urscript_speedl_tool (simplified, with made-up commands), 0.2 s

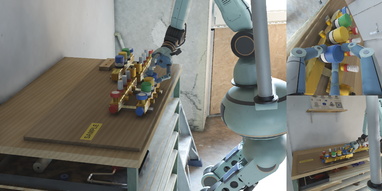R 34 604 1724, -41 50 -76, -88 -44 18, 37, tips 0 -26 145, 24 12 146, -21 16 145. Base. Camera 700, 0 37 93, 100 0 0

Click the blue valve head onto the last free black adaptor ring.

speedl(in_tool([-0.002, -0.008, 0.000, 0.03, -0.01, 0.01]), a=5)
rq_move(216)
set_thumb([0.000, -0.015, 0.009])
set_index([0.023, 0.012, 0.025])
set_middle([-0.019, 0.024, 0.024])
set_base([0.000, 0.000, 0.00])
